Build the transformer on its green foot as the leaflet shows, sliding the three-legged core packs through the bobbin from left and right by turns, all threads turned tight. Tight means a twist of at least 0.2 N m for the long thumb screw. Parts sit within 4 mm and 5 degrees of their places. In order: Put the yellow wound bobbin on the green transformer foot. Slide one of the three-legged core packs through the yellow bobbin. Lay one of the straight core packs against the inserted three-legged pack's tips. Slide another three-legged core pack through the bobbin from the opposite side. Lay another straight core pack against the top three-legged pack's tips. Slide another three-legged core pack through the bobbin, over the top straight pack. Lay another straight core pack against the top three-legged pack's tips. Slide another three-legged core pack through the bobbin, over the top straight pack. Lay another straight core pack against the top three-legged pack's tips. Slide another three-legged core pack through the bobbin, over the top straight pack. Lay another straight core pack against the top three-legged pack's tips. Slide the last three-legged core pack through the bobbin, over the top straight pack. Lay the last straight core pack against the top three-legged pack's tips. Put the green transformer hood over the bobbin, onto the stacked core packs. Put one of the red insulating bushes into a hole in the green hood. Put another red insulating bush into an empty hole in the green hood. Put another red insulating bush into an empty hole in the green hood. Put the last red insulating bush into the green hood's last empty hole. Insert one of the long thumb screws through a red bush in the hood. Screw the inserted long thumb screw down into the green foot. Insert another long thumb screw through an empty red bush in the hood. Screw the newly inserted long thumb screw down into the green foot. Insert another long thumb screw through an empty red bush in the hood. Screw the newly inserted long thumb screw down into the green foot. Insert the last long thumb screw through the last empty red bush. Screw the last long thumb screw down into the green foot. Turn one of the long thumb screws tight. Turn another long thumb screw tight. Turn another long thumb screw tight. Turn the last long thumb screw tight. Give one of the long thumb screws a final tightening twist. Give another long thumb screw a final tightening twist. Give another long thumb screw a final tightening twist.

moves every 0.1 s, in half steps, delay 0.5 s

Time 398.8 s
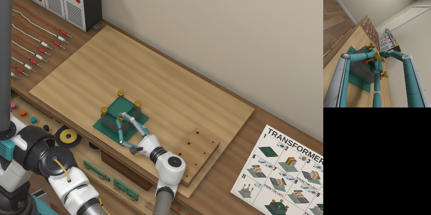C554 R484855496438511578564450558011t500489698i512508699m490505698e499833355

hold
hold
R496498501t501508498i483490493m514496495
Rt500503499i493496497m505499498
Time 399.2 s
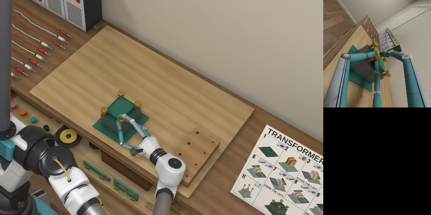C554 R484857496438511578564450558011t500489698i512508699m490505698e499833355

Rt500499500i500501500m499500500
Rt500499500i501501500m499501500
Rt500498500i501501500m499501500
Rt500498500i501501500m498501500
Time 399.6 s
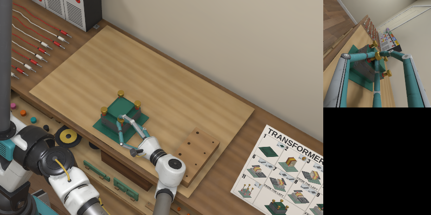C554 R484858496438511578564450558012t500489698i512508699m490505698e499833355

Rt500494500i504502500m495503500
Rt500491501i506503500m491506501
Rt500492501
Ri503501500
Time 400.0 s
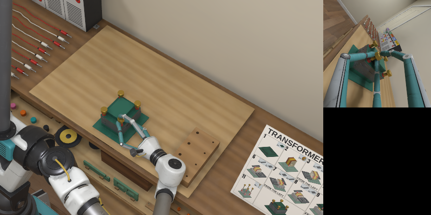C554 R484858496438511578564450558016t500487698i514509699m488506698e499833355

Rt500497500i502501500m498501500
R497494499496500495500t500495500i504502500m496502500
R497490499490500491500e497500499
R495484497479498482500e500496500
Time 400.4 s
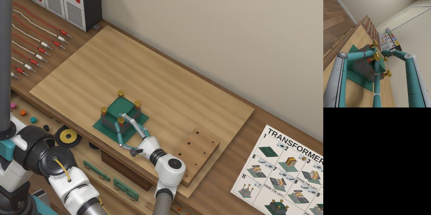C554 R484858496438511578564450558032t500478699i520512699m480511699e499833355

R495478497468500475500
R497478499465500472500
R497482499468500475500
R498486501471500478500
